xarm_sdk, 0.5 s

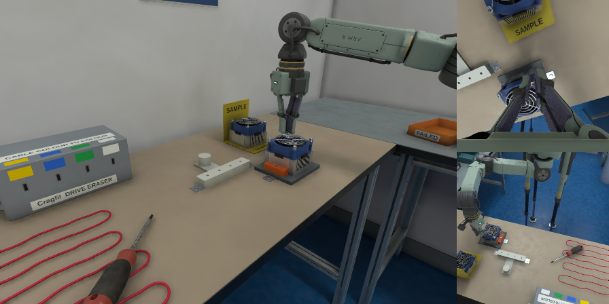R 756 -173 901, 0 0 -100, -31 -95 0, 9. Base. Camera 314 400 1128, 71 -59 -40, -64 -77 1
arm.set_servo_cartesian([755.8, -173.4, 901.5, 180.0, 0.0, -17.9])
arm.set_gripper_position(61)
base.move(0.0, 0.0, 0.0)

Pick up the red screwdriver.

arm.set_servo_cartesian([755.9, -173.3, 903.0, 180.0, 0.0, -17.9])
arm.set_gripper_position(167)
base.move(-0.1, 0.0, 0.0)
